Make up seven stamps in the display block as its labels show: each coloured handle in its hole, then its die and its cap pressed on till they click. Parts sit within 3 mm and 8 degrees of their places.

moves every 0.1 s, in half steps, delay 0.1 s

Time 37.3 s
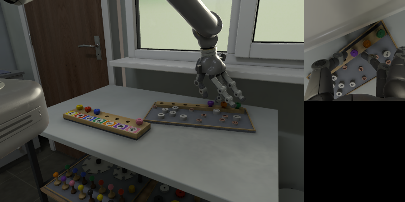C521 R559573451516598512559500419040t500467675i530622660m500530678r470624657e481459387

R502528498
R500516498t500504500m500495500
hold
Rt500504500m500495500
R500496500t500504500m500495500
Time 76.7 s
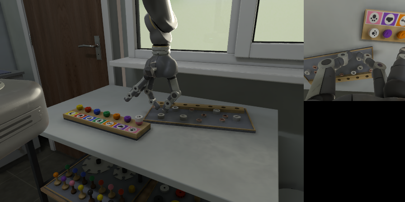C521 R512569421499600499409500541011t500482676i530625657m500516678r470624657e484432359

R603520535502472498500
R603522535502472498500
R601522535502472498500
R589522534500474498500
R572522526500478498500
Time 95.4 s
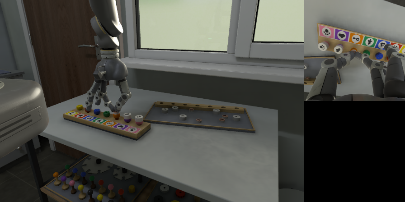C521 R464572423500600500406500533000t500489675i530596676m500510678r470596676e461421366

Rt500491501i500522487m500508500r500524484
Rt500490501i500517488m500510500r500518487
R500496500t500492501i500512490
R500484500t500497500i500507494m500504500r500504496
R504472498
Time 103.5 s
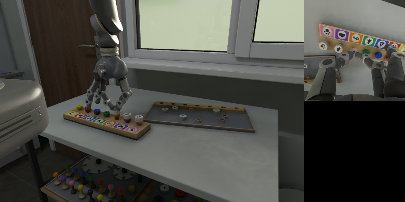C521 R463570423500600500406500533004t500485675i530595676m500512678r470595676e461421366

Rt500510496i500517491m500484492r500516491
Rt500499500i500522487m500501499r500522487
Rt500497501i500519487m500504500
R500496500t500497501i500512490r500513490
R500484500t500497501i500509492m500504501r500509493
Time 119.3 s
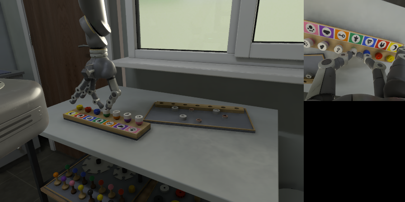C521 R452570429500600500406500533011t500482676i530621660m500516678r470624658e457422370

R564490501i500502498m500499500
R593500500
R607502500
R611506500
R610506502
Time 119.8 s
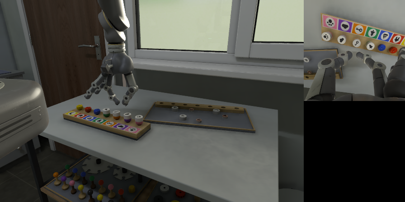C521 R474567429500600500405500533010t500482676i530624657m500515678r470625657e468424365

R610508502
R611510500
R613510500
R610510502
R610510502
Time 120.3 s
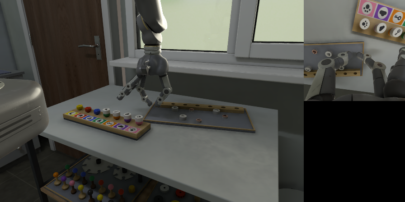C521 R502570430500600500405500533010t500482676i530625657m500515678r470625657e480431363

R611510500
R611512500
R611512500
R610512502
R610512502
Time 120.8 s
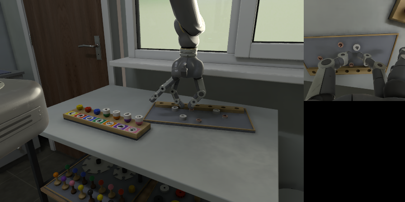C521 R536573430499600500405500533010t500482676i530624657m500515678r470625657e495447363

R608514502
R607516500
R595516500
R576514500
R542514503
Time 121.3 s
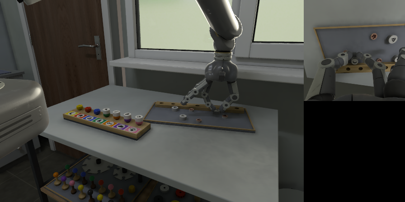C521 R562577430499600500406499533010t500482676i530624657m500515678r470625657e503463364

R514514502
hold
R498502500
hold
hold
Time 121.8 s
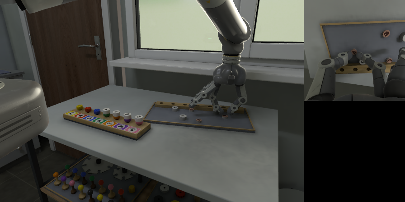C521 R568579430500600500406500533010t500482676i530624657m500515678r470625657e505469366

R498506502t500504500m500496500
R496514502
R496512500t500504500m500495500
Rt500504500m500495500
R500500500t500504500m500495500
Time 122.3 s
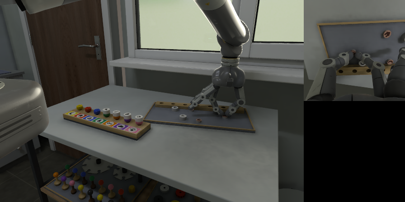C521 R567581430500600500406500533002t500485676i530624657m500511678r470625657e505470366

Rt500504500
Rt500500501m500499499
R500498500t500512495i500497503m500480490r500497503
R500488500t500524487i500493506m500463477r500493506
R494478499t500533479i500493506m500452464r500493506
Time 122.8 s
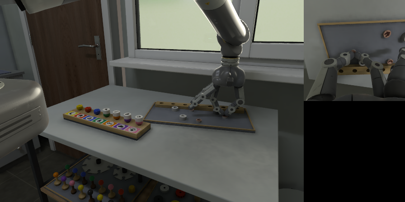C521 R567581430500600500406500533000t500488676i530623658m500508678r470624658e505469366

R470476501i500492506r500492506
R441482502i500492506r500492506
R415484505i500492506r500492506
R397482505i500492505r500492505
R389482504i500492505r500492505e465432492
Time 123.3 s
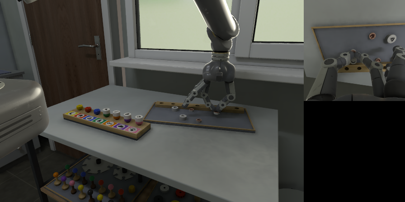C521 R556576431500600500406500533000t500488676i530612667m500508678r470612667e501458364

R389484504i500492505r500492505
R389486504i500492505r500492505
R389484506
R389486506
R389486504
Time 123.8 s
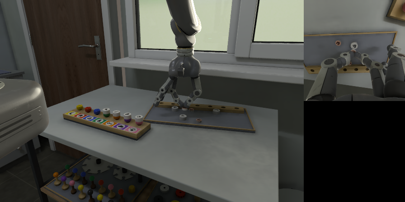C521 R522571432501600500406501533000t500488676i530600674m500508678r470600674e487438364

R391488504
R391488504
R389490504
R389490504
R389490506
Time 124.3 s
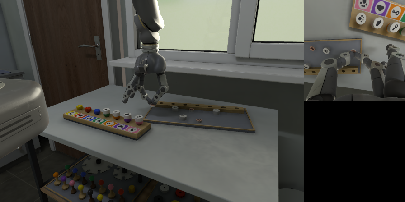C521 R494568433501600500406501533000t500488676i530599675m500508678r470600675e475429365

R389492506
R389494504
R389496504
R389498504
R393504504
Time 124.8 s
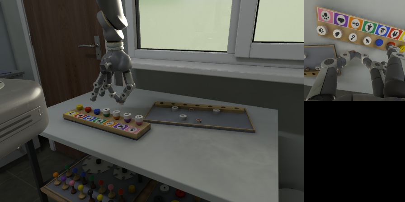C521 R460566435501600500406500533000t500488676i530599675m500508678r470600675e458423370

R409510504
R431514503
R464516502
R490518501
R500512500
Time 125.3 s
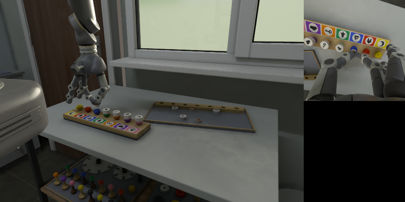C521 R442570436501600500406501533000t500488676i530599675m500508678r470600675e452424375

hold
hold
R500502500
R500506500
R500512500
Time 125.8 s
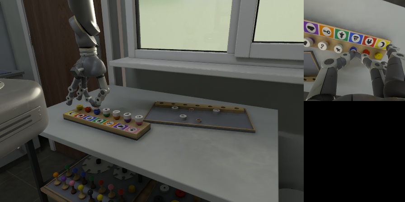C521 R442571436500600500406500533000t500488676i530599675m500508678r470600675e452424375

R500518500
R502526500
R500536498
R500538498
R498532496
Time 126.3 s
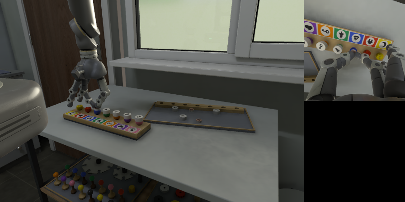C521 R442573436501600501406500533000t500488675i530599675m500509678r470599675e452425377

R500510496
R500488496
R500484498
hold
R500496500
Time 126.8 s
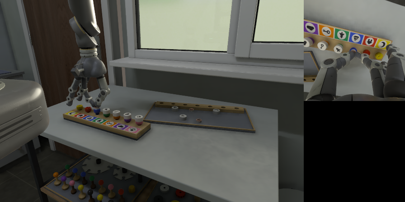C521 R442571435500600500406500533000t500488675i530599675m500509678r470599675e452424375

hold
hold
hold
hold
R500508500t500529483i500502498m500456468r500502498
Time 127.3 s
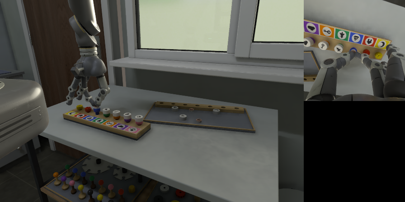C521 R442570436500600500406500533000t500488675i530599675m500509678r470599675e452424375

R500514500t500515492i500512493m500475485r500512493
R500510500t500498499i500520487m500500497r500520487
Rt500492501i500520486m500509500r500520486
R500498498t500491501i500515488m500511501r500514488
R500496500t500493501i500508493r500508493
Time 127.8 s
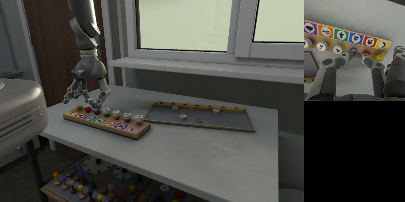C521 R442572435500600500406500533004t500484675i530619662m500512677r470619662e452425376

R500484500m500504501
R504472500t500499500
R525476497
R551490496
R581500495
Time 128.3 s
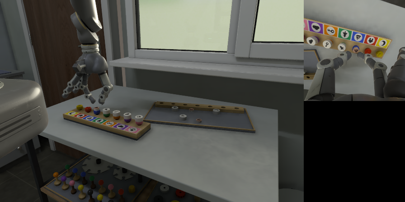C521 R447567435500600500405500533016t500479676i530625657m500519678r470625657e454422372

R601502493
R608504490
R610508490
R608510492
R608510492
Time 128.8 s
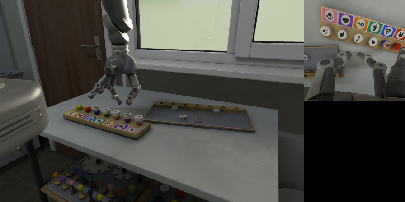C521 R473569433500600500406500533016t500479676i530625657m500519678r470625657e465425368

R608510492
R608512492
R608514492
R608514490
R608514492
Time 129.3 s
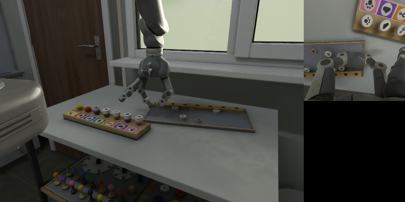C521 R506572430500600500405500533016t500479676i530625657m500519678r470625657e482434364

R604516491
R585516493
R563514495
R532512498
R510512499
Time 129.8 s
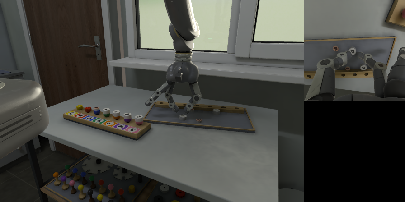C521 R526576429499600500406500533016t500479676i530625657m500519678r470625657e491442363

R500508500
hold
hold
hold
R498510502t500505500m500495500
R498518502
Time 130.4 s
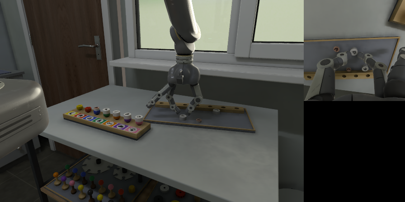C521 R527578429500600500406500533016t500479676i530625657m500519678r470625657e492443363

R498512502t500505500m500494500
Rt500505500m500494500
R498502500t500505500m500494500
R500500500t500502500m500494499
R500490500t500507497i500499501m500489495r500498501
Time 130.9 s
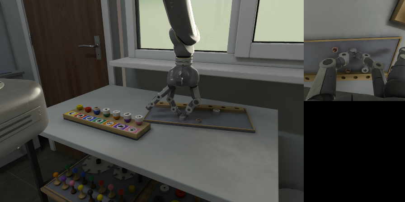C521 R526580429500600500406500533005t500485676i530625657m500513679r470625657e492444364

R496478500t500519490i500494505m500470483r500495505
R476476501t500531482i500493506m500455468r500493506e489480491
R449480504t500534479i500492506m500451463r500492506
R421482507i500492506r500492506
R400480509i500492506r500492506
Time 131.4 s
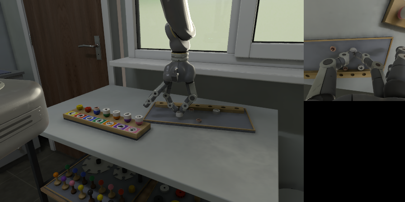C521 R519575429500600500406500533004t500485676i530617663m500512679r470616664e487438363

R393480506i500492505r500492505
R393482506i500492505r500492505
R392482508i500492505r500492505
R392482508i500492505r500492505
R392484508i500492505r500492505
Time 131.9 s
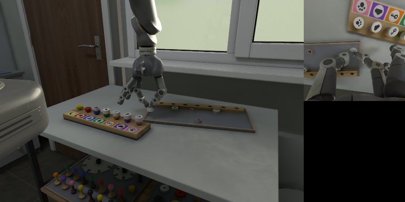C521 R489569432501600500406500533004t500485676i530605671m500512679r470605671e472427366

R392486508
R392486508
R392488508
R390490510
R394494509
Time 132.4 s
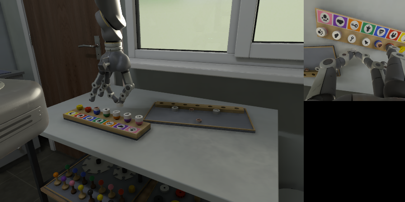C521 R459566434500600500406500533004t500485676i530598675m500512679r470598675e458422369

R413498506
R437504503
R468510502
R490516501
hold
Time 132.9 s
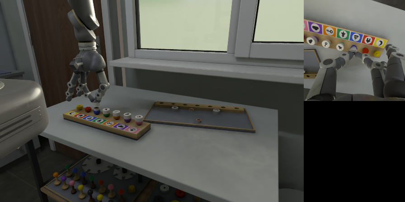C521 R441567435500600500406500533004t500485676i530598676m500512679r470598675e452422373

hold
hold
hold
R502506502
R502512502
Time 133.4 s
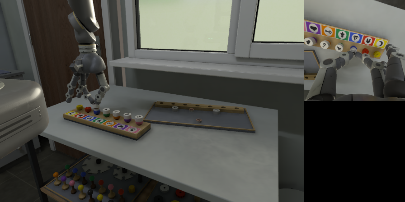C521 R441568435500600500406500533004t500485676i530598676m500512679r470598675e452422373

R500520502
R500528500
R500534498
R500538498
R500540496
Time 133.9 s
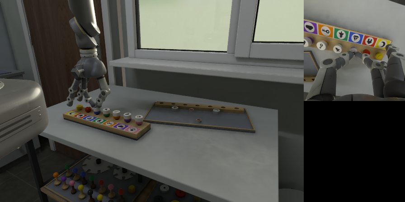C521 R442572436500600501405500533004t500485676i530598676m500512679r470598676e452425376

R500536496
R500512498
R500490498
R502486498
hold
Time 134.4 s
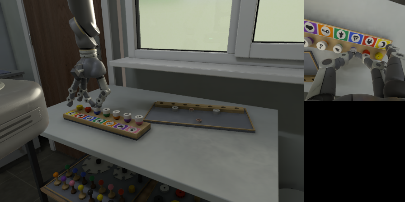C521 R442571436500600500406500533004t500484675i530598676m500511678r470598676e452424375

hold
hold
hold
R500506500t500534481i500501499m500452466r500501499
R500514500t500527486i500507496m500462476r500507496
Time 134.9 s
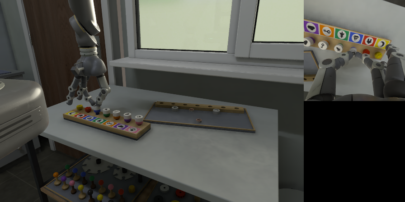C521 R442570436500600500406500533004t500484675i530598676m500511678r470598676e452424375

Rt500511496i500515491m500484492r500515491
Rt500499500i500518489m500502499r500518489
Rt500498501i500516489m500504500r500516489
R500496500i500511491m500505500r500511491
R500484500i500507494r500507494
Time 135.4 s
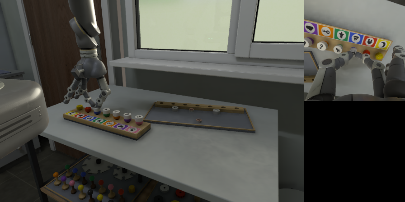C521 R442572436500600500406500533007t500483676i530618663m500513678r470618663e452425376

R504472498t500499500i500505496m500502500r500505496
R527478497
R553490492i500504496m500499500r500504496
R586498489
R604502487
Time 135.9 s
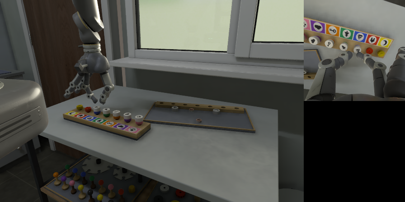C521 R447567435500600500405500533011t500482676i530623658m500516678r470623658e455422372

R610506486
R610510486
R610510486
R610510484
R610512484
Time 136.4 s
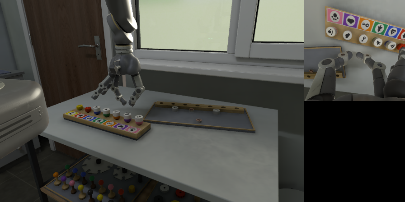C521 R477569431500600500406500533010t500482676i530624657m500515678r470624657e469426366

R610512486
R608514486
R608514486
R608514486
R610514486
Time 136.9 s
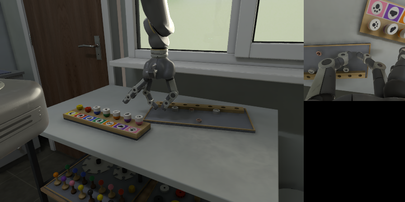C521 R511573427500600500405500533010t500482676i530624657m500515678r470624657e486435362

R608516486
R604516485
R588514488
R567514491
R535514496
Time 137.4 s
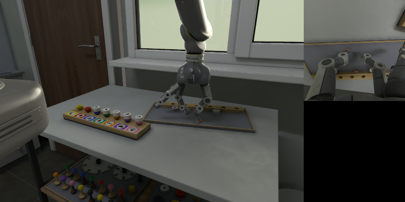C521 R536577423499600500406499533010t500482676i530624657m500515678r470624657e495444359

R510514499
hold
R498502500
hold
hold
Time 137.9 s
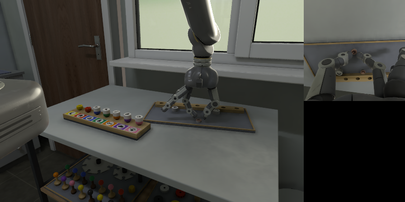C521 R541579422500600500406500533010t500482676i530624657m500515678r470624657e498447359

R498508502t500504500m500497500
R496514502t500505500m500496500
R496510500t500505500m500496500
R498502500t500505500m500496500
Rt500505500m500496500
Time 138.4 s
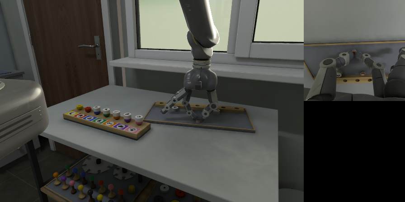C521 R540581423500600500406500533002t500486676i530624657m500512678r470624657e498448360

Rt500501500m500499500
Rt500511494i500497503m500481490r500497503
R500500500t500525487i500493506m500462477r500493506
R500488500t500533479i500493506m500451464r500493506
R496476500i500492506r500492506
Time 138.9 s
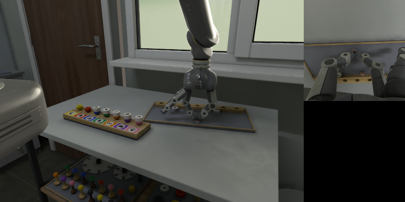C521 R540581423500600500406500533000t500489676i530622659m500510678r470622659e498448360

R475476503i500492506r500492506e491478493
R449484508i500492506r500492506e482474500
R420484515i500492505r500492505e467464508
R399482519i500492505r500492505
R391480520i500492505r500492505
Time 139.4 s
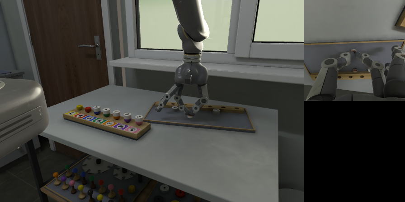C521 R527575425500600500406500533000t500489676i530608669m500510678r470608669e490439360

R391482518i500492505r500492505
R391484518i500493504r500493504
R391484518
R393486518
R393486518
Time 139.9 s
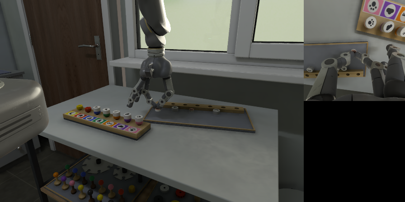C521 R496570430501600500406500533000t500489676i530599675m500510678r470599675e476429365

R391486518
R391488520
R389490520
R391490520
R391492518
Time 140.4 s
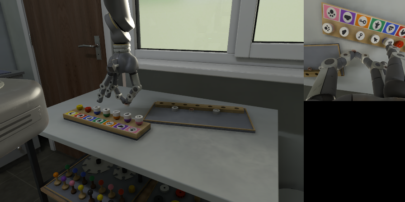C521 R466567436501600500406500533000t500489676i530598675m500510678r470599675e462424370

R391494518
R391498520500500502500
R395504519
R414510515
R438512511
